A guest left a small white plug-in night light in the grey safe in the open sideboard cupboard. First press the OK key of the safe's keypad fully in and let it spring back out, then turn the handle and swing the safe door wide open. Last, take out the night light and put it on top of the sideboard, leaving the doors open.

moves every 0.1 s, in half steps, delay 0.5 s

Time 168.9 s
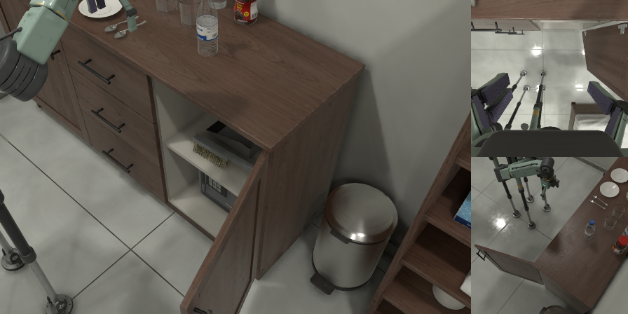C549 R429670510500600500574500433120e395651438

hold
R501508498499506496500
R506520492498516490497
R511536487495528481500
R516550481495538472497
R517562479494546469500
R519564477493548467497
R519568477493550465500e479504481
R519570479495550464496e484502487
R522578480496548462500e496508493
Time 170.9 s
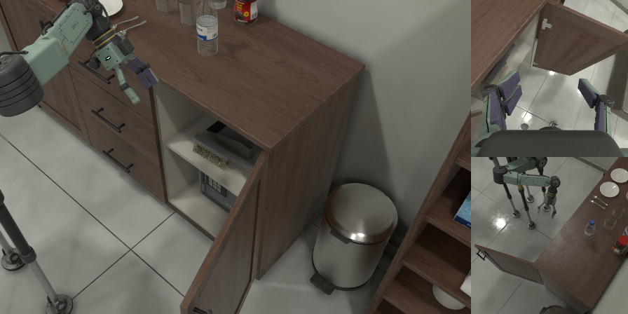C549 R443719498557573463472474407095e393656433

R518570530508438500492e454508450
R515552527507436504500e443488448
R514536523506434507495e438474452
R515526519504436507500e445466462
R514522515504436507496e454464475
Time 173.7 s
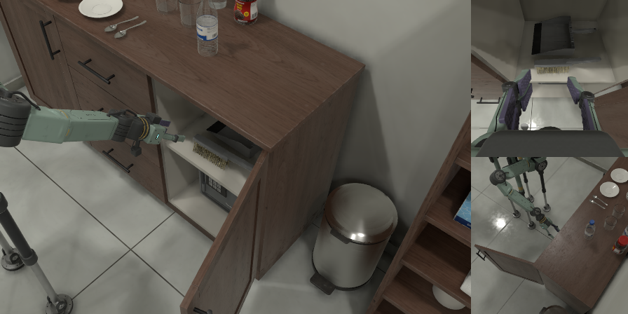C549 R456772513550567555574500433061e386669424

R500544500e500544500
R500546500e500544500
R500546500e500544500
R500544500e500544500
R500542500e500542500
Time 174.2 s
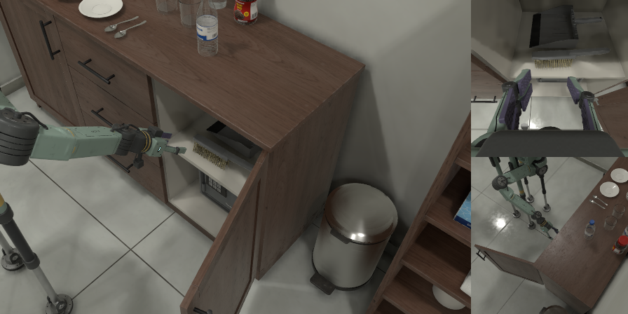C549 R456785513550567555574500433061e387683424

R500538498e500538500
R500534498e500534500
R500534500e500534500
R500538500e500538502
R500542500e500542500
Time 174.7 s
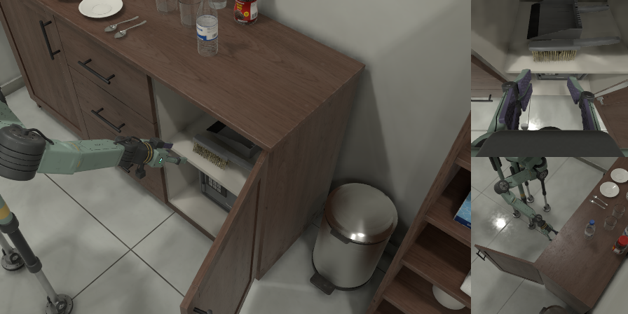C549 R456797513550567555574500433061e387695424

R500540500e500540500
R500538500e500538500
R500540500e500540500
R500540500e500540500
R500540500e500540500
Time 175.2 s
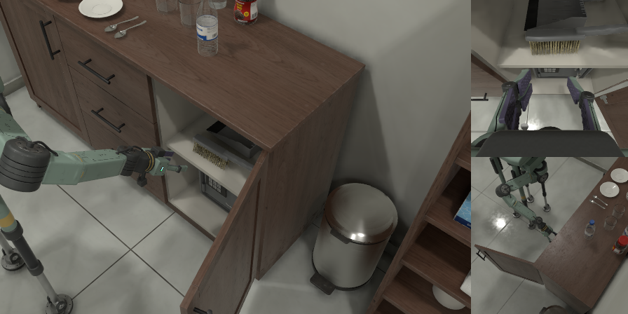C549 R456807513550567555574500433061e387704424

R500536500e500536502
R500538500e500538502
R500544500e500542500
R500542500e500542500
R500542500e500542500
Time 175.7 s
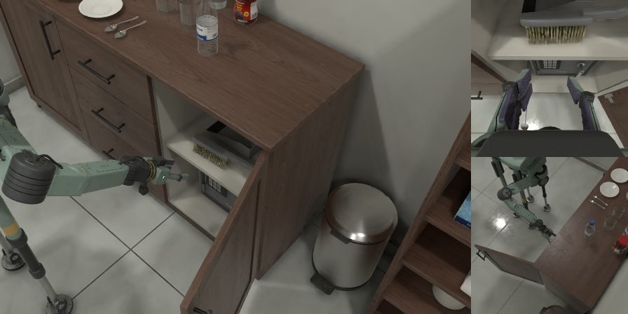C549 R456817513550567555574500433061e387715424

R500540500e500542500
R500540500e500540500
R500542500e500542500
R500544500e500544500
R500542500e500542500
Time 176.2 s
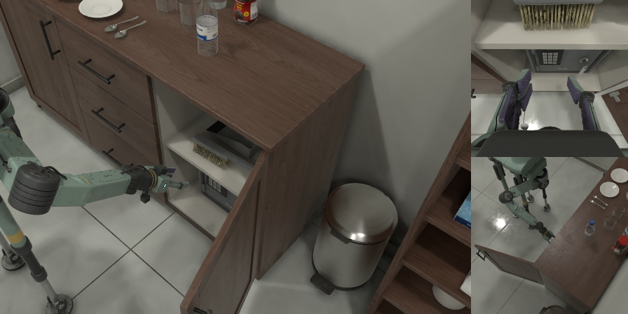C549 R456828513550567555574500433061e387726424

R500540500e500540500
R500540500e500540500
R500542500e500542500
R500540500e500540500
R500540500e500540500
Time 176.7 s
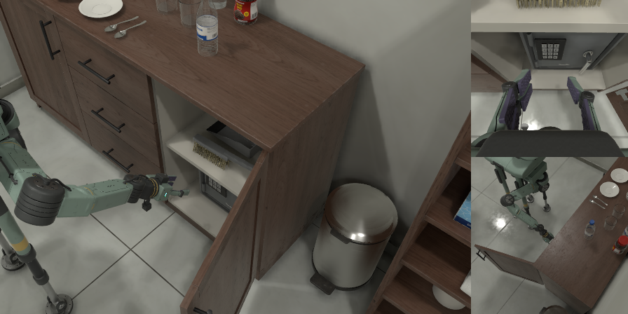C549 R456839513550567555574500433061e387737424

R500538500e500538500
R500538500e500538500
R500536500e500536500
R500536500e500534502
R500532500e499532502
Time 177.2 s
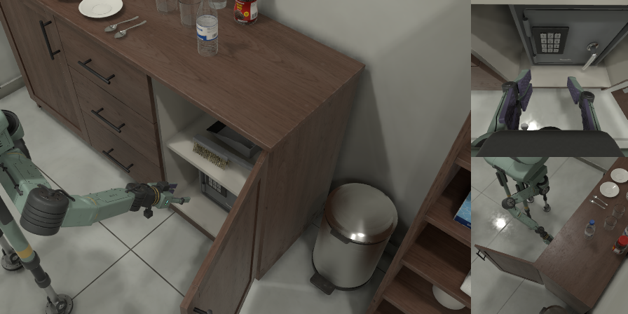C549 R456849513550567555574500433061e387747424

R500526500e497526503
R500518500e496518499
R500510500e500510502
R500504500
hold
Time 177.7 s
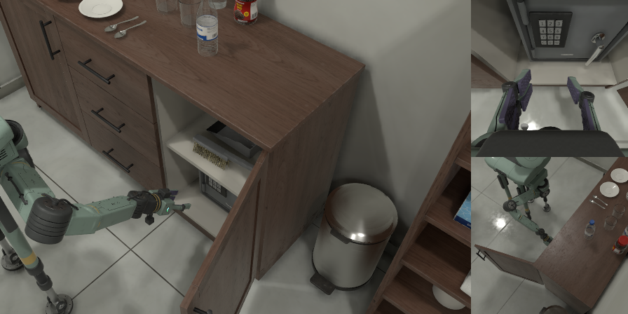C549 R456859513550567555574500433061e387757424

hold
R520514505501500498500
R542528512505500495500
R563542519509498494500
R576548522510498491500
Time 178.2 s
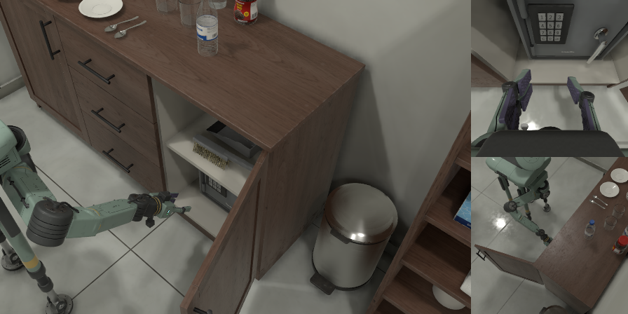C549 R456862513550567555574500433061e386761424

R585556526510500491500
R587556525510500489500
R580548529512500489500
R574542533512500489500
R561530538510500489500
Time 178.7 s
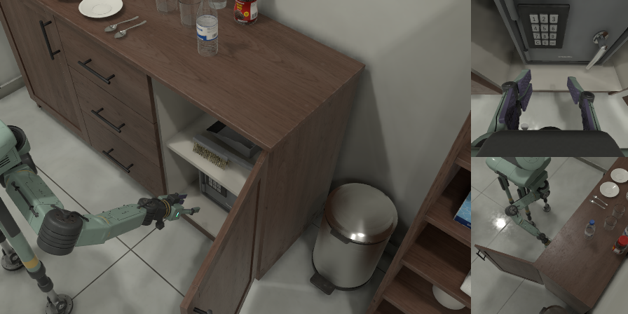C549 R466869516552563558575500434061e390771424

R552520540508500492500
R538510536507500494500
R528506528505500495500
R520502522
R514500515
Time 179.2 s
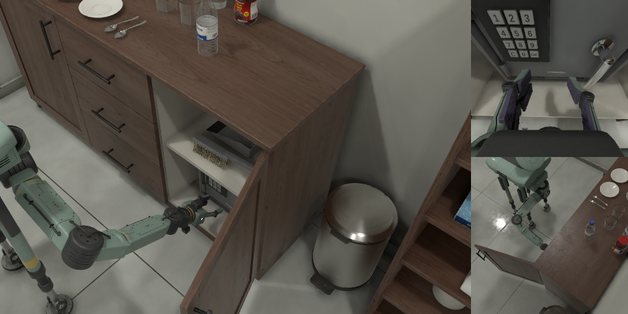C549 R486881524556552564575500434061e397799429

R508498508500502500500
R505498505500502500497
hold
hold
R507498504
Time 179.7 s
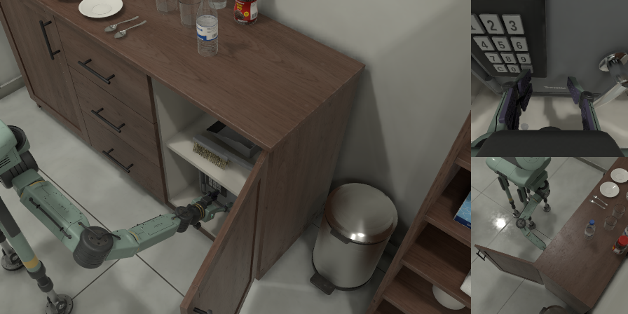C549 R494884532558547567576500435062e401811437

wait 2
R491500482
R475502457500504500494
R469506436500504500500
R481510426502504500494
R520512418503508497500
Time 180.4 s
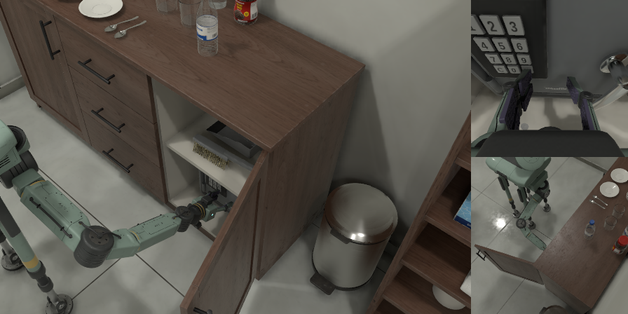C549 R494884532557547567576500436059e402811437

R556514420505510497500
R567516439505508497500
R561520466503506497495
R552524501501504498500
R546524525500502498495
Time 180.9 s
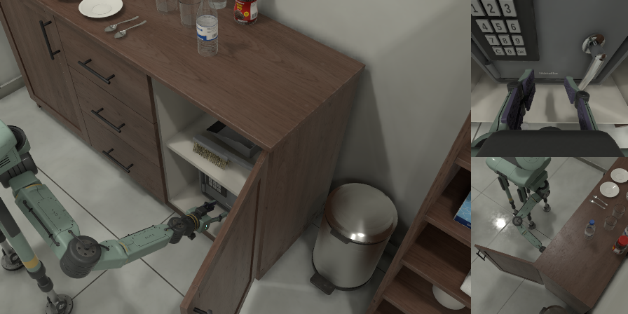C549 R490885518559546566574500433051e393812429

R540526537
R534522535500502500500
R520512522
hold
hold
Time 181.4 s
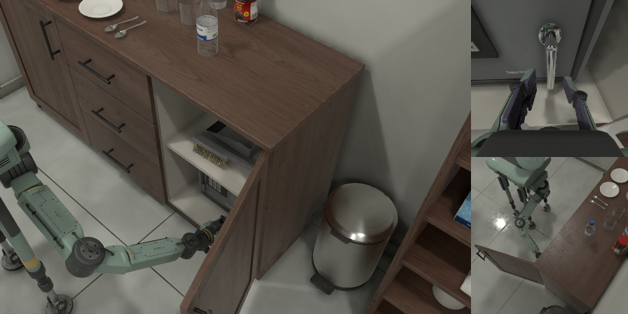C549 R506890509564542564571500429045e394820434

R500500500500500500460
R500500500500500500460
R500500500500500500460
hold
hold
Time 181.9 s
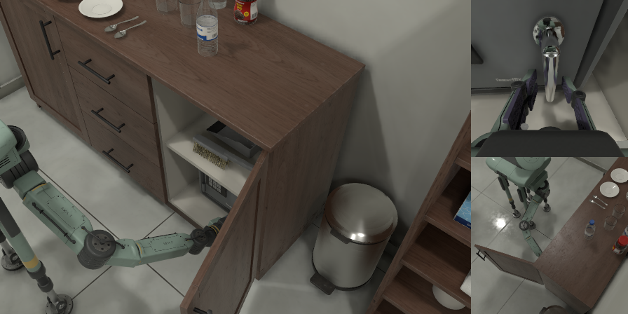C549 R512894515565542564570500429043e400824443

hold
R500500500500500500461
hold
hold
hold
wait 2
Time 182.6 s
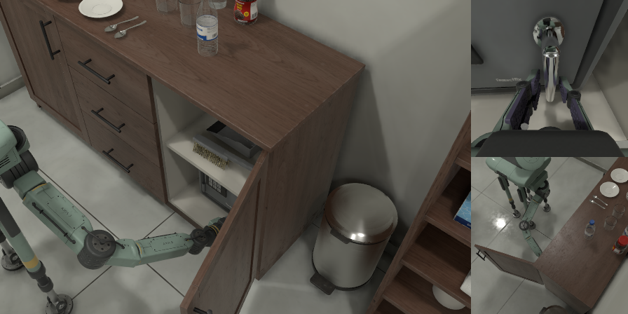C549 R512894515565542564570500429028e400824443

hold
hold
R495500505506500507500e498504500
R490498511514500515500
R484498519528500528500
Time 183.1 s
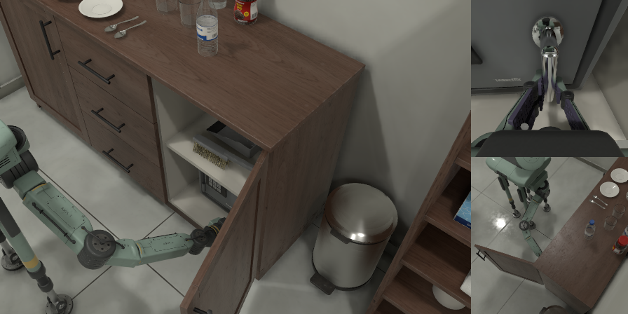C549 R512894515565542564570500429016e400824443

R475494525540498541500
R471490530548498552500
R469484531554498556500
R469478531557498560500
R471472530557498560500
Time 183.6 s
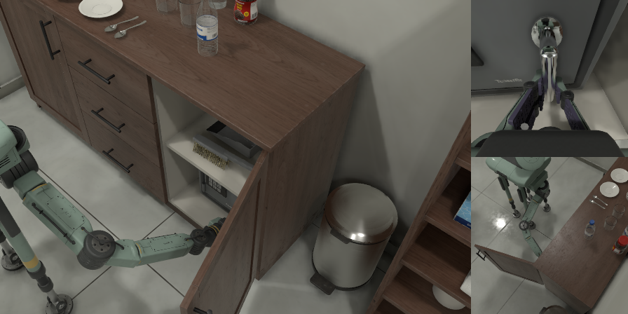C549 R511894515563543565569506428016e400825443

R474468527557498560500
R477464524557498560500
R480460520556498558500
R486458516556498558500
R489458513551498553500
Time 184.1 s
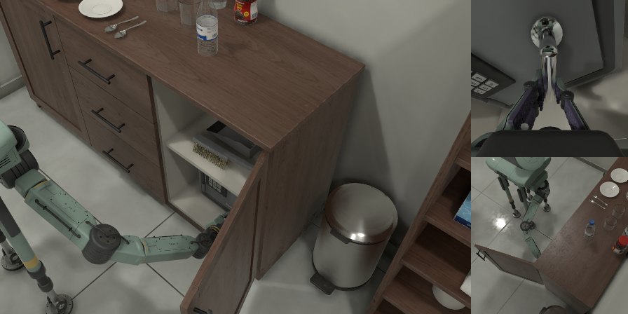C549 R505891521546537581555559441016e404821445

R494462510545498546500
R496468507537498538500
R495476505528498528500
R484482496516500521500
R467488486506502515500
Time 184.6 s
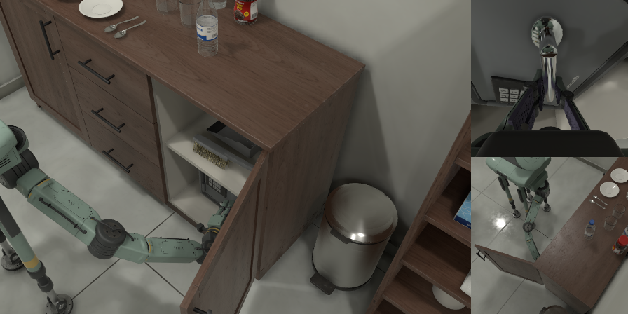C549 R501883524533517593516596476016e407822451

R445492477500504516500
R427494473497504519500e453458413
R415496476497502521500
R416496485497502519500
R428496492497500513500
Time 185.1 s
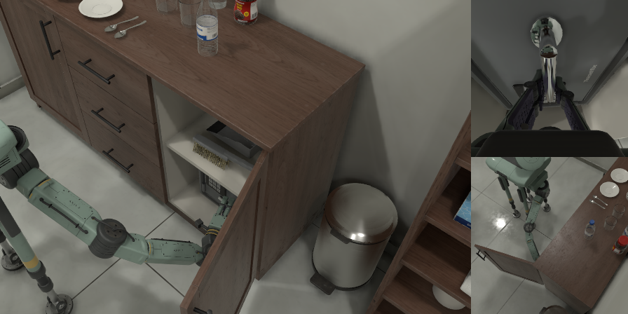C549 R499878524531507595494600494016e407824452

R446496497500498508527
R469496500
R489498499496496501500
hold
R500500500
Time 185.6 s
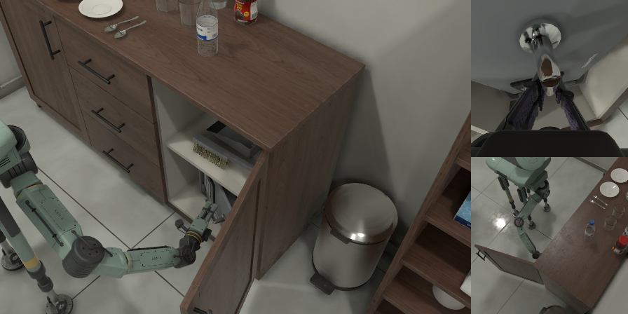C549 R481878518537516592476597492016e394816432

hold
hold
hold
R500498475496504501500
R499498449490506502500
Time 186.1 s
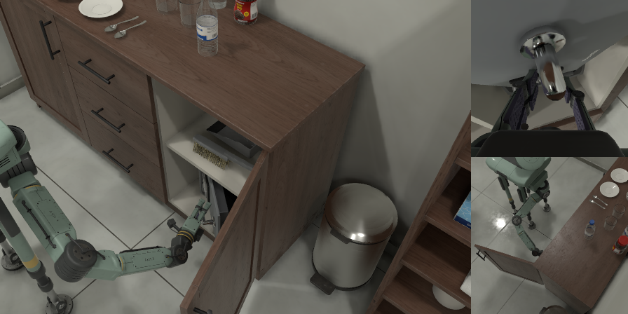C549 R476878518536518592474596492043e390813427

R506496420486510503500
R514496401485510506500
R526494392483510506500
R537492395485510504500
R546492406485510504500
R559492417487510505500
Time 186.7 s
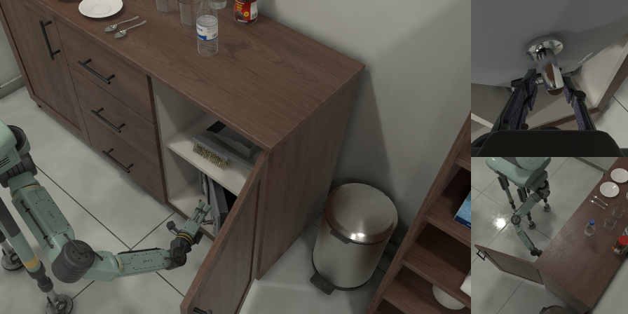C549 R476878513537521590473596489043e389810425

R578490459489508505500
R597492500488508503500
R601492532490508502500
R594496546492508502500
R571502568494506501500
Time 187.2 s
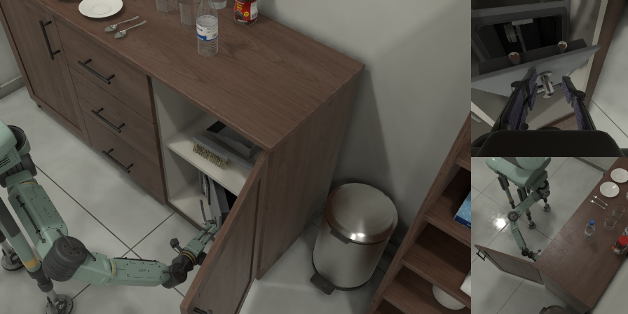C549 R484876486544535583467592479043e387798421

R542508584496504501500
R493508560494500501500
R448506522493496504500
R417504492493492504500
R400506487493488504500
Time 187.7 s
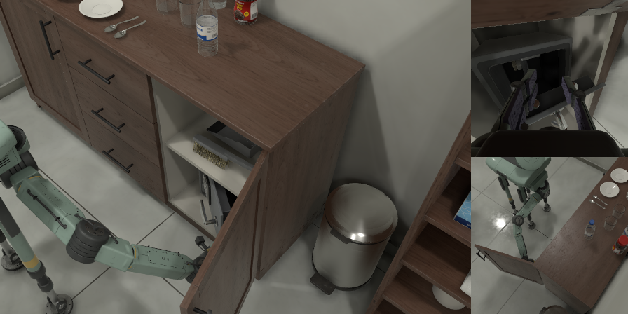C549 R507874486548543576463589473043e403796434

R393506494491486506500
R391506501489486507500
R394506506489486507500
R395506519489484505500
R396506529489484505500
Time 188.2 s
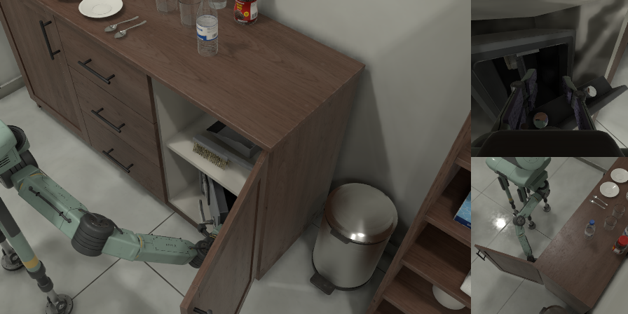C549 R503875495546549574461586468043e403792435

R398508537489486505500
R399508542487486505500
R403506548487486505500
R407504555489484505500
R415506555489486505500
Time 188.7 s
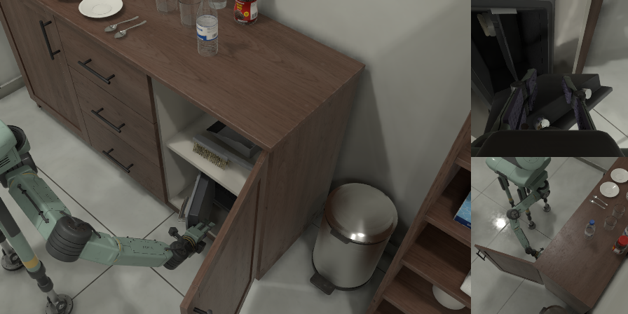C549 R476876493536557574461581456043e392780424

R431504545491488504500
R450504531493492504500
R471502518497494503500
R489500507
hold
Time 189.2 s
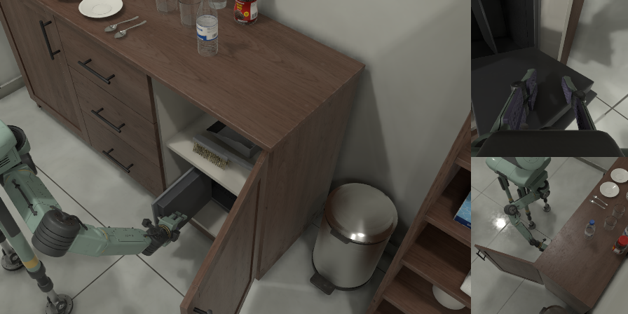C549 R451877503525565572464575444043e388769423

hold
R528496503493500487503
R556492508487498472505
R584486515479498460500
R605482516473498451504
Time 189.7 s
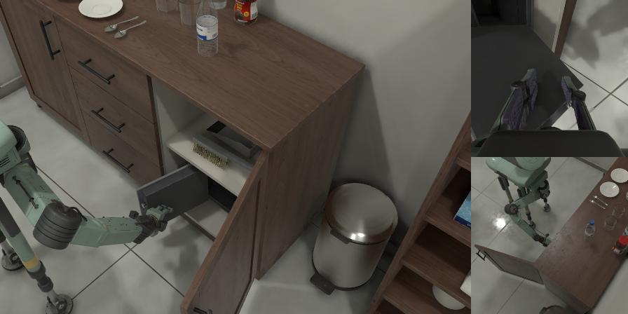C549 R440878510519569570466571438043e390765425

R616476518470498448500
R616474518470500448504
R617472520472502447500
R617472520472502447503
R615472520472502447500e539548531
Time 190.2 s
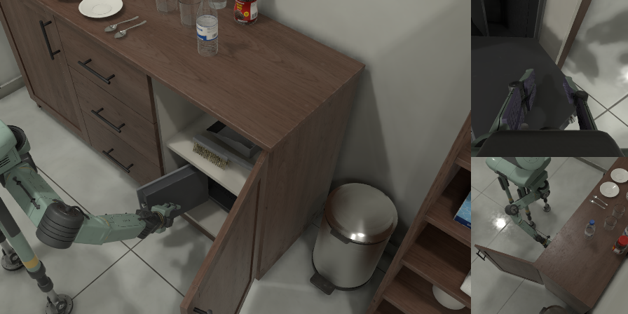C549 R450876512530571564479570432048e391767426

R613474521472502447500e540550535
R609476524471500443500e541562541
R603482525469496444500
R594490530469492444500
R588494531472490445500e525588541
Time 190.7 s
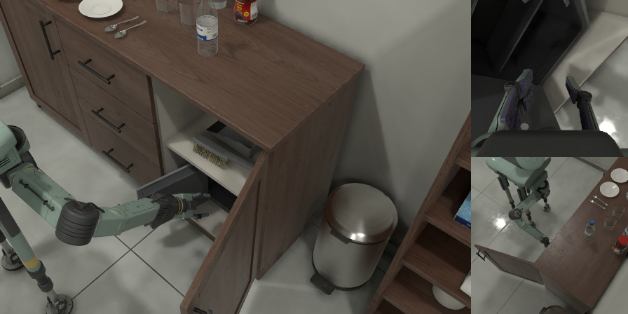C549 R480870517561564547509553416058e400774433

R569498526476490455500e518574537
R548498517481494468500e512550530
R525498508489496482500e506528517
R507502504e501512506
Re500504500
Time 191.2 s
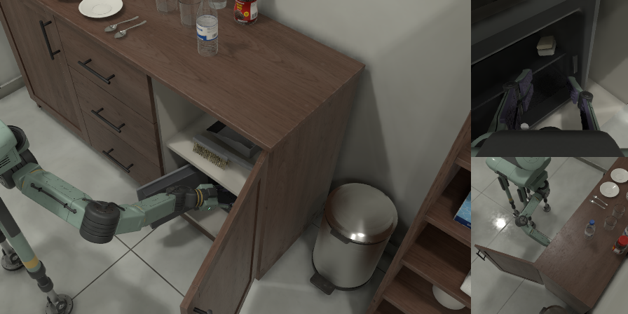C549 R507865524585538536530521407058e410789443

hold
R502502501501502498494
R512504507505510486500
R525510516508516475500
R532514521508516473500e511572557
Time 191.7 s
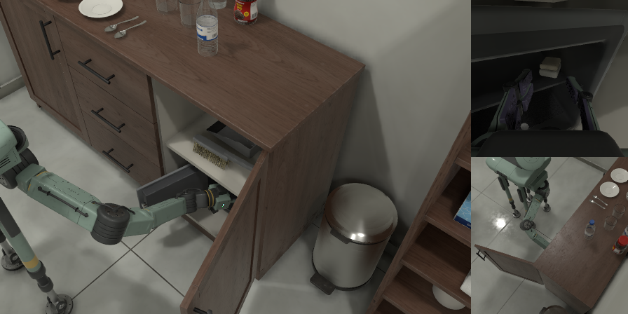C549 R518864528590521537538500407058e413800450

R536510518507514478500
R536504513505508486500
R538504511502504493500
R540498510
R535502509
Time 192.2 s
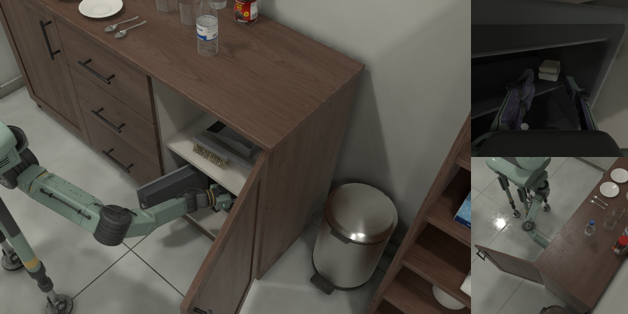C549 R521865530594512532532500405052e414808454

R522500505
R507500502500500500500
R500500500
R500500500500500500460
R500500500500500500460
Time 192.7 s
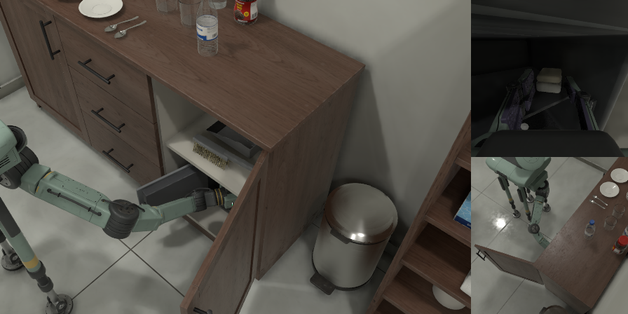C549 R531867534597500526526500403052e416817466

R500500500500500500460
R500500500500500500460
R500500500500500500490
R500500500500500500490
R500500500500500500490
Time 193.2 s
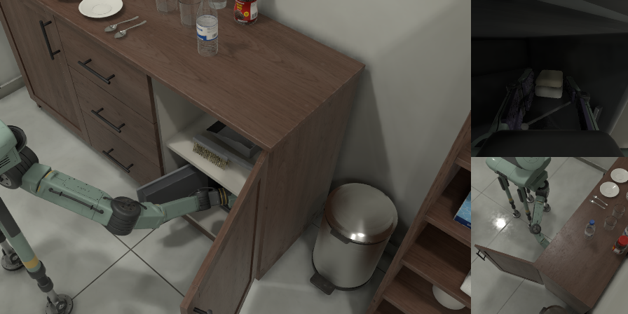C549 R534867535597500526526500403051e417818469

hold
hold
hold
R479492489499494502500e496480468
R455484477498488507500e489462433
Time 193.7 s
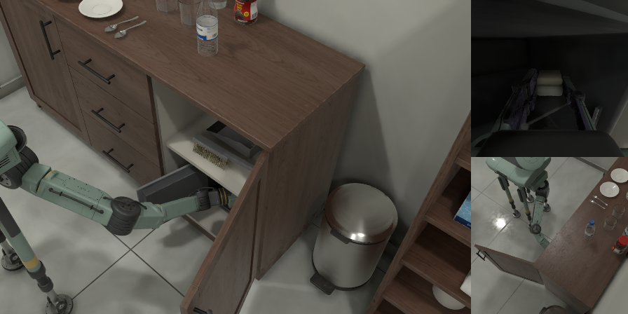C549 R534867535597500526526500403041e417818469

R432478460495476514500e473436393
R414482454489466523500e453426374
R406476448484466533500e446408380
R407472441481470538500e447376400
R432466418479476538500
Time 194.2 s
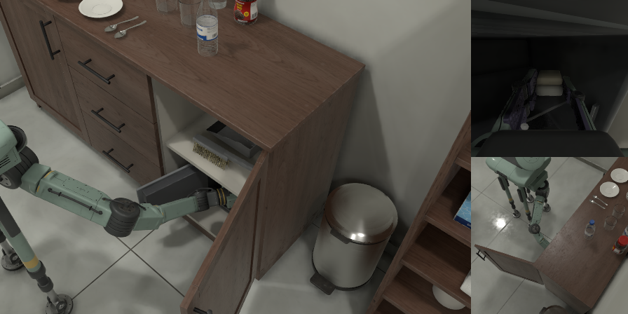C549 R531866533596501528528500404040e416817467

R460466391478482537500
R480466375478484535500
R487464367477486533500
R489458375479486530500
R487448384480484528500e455472468
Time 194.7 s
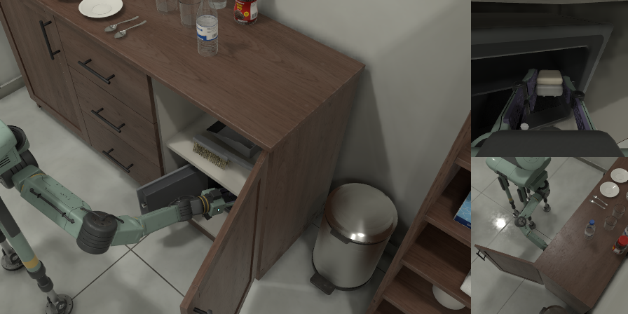C549 R509859520582529549551499414040e407795439

R484424422487476520500e462486475
R483398459493470512500e473490482
R483376492497464505500e483486492
R483364506498460500500e496484501
R483364513500460500500
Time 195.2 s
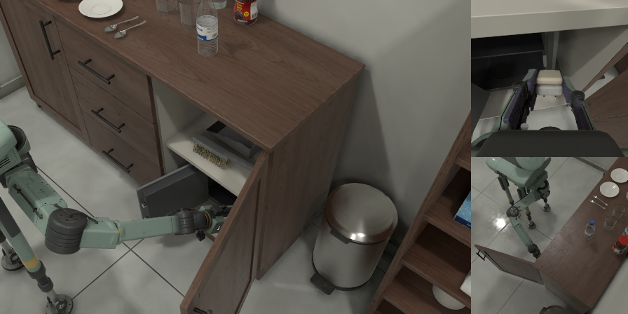C549 R504849488563559550562499422040e393773426

R483364515502460500500
R481362513504462499500
R480360511506464499500
R480362509514472497500
R476360504523482492500
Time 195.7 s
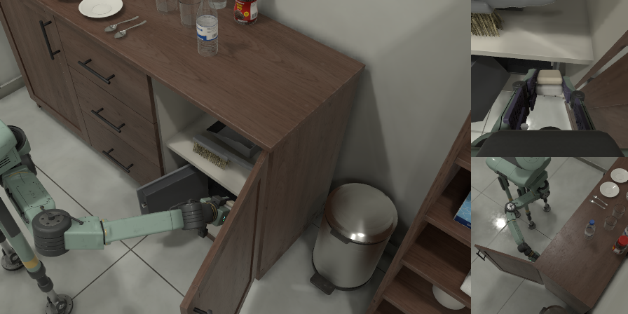C549 R500821481543567561582499443040e387768422

R475360500531490490500
R475362498533494492500
R475364498535494491500
R474362496536494489500
R474360496536496489500
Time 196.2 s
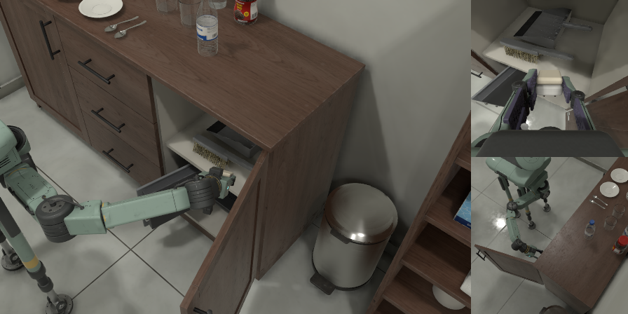C549 R495785484524561575595500469040e391761428

R474362496535496491500
R475364498535496491500
R479376507532496490500
R490408540527502491500
R501448576521510493500
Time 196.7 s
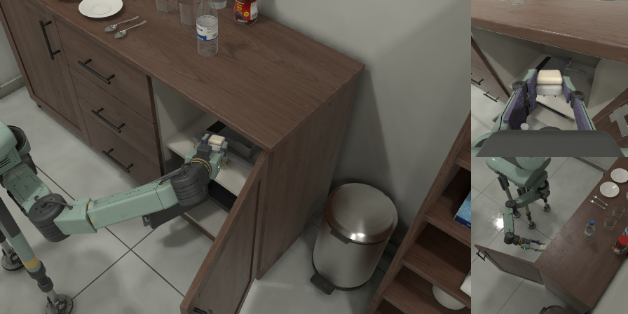C549 R488749483524535591597500474040e389759427

R511486609515516496500
R517508622510518498500
R521520629506518499500
R520522619506518499500
R520530594504514499500
